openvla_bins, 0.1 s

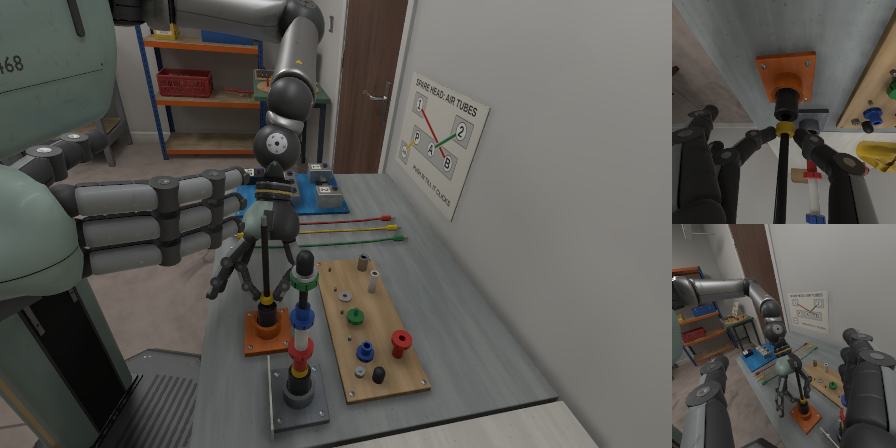R -151 -42 272, 38 -43 82, 90 39 -21, 126, tips 0 -75 145, 23 74 147, 0 74 147, -23 74 147. L -114 109 536, -8 100 2, 99 8 9, 18, tips 0 20 145, 23 -80 144, 0 -15 147, -23 -80 144. Base. Camera 503, 9 -82 -56

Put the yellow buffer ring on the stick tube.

128 128 128 128 128 128 255 128 128 128 128 128 128 128 128 128 128 128 128 128 130 130 128 128 128 5 128 129 128 128 128 128 128 126 129 128 128 128 128 128 128
